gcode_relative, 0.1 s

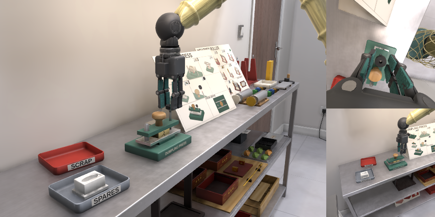R 643 -152 137, 0 0 -100, -93 36 1, 35. Camera 420 768 373, 25 -93 -26, -97 -26 -1

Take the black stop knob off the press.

G91 G1 X0.5 Y0.0 Z-0.4
